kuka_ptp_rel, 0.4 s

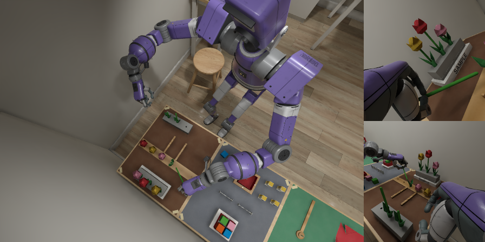R joints 58 59 -25 98 99 -72 -5, 477 -230 167, -28 41 -87, 83 56 0, 9, tips 18 30 107, 18 64 108, 7 43 74, -10 40 66. L joints 58 38 -34 90 28 -41 13, 649 214 74, 39 0 -92, -88 31 -36, 0, tips 18 -37 106, 19 -53 108, 7 -44 66, -10 -42 58. Torso joints 424. Base. Camera 601 190 998, -19 -26 -95, -74 67 -4

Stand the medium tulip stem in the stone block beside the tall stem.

R: GRIP(8.7)
L: PTP_REL {A1 -10.43, A2 2.08, A3 2.96, A4 15.84, A5 -17.01, A6 2.10, A7 1.01}
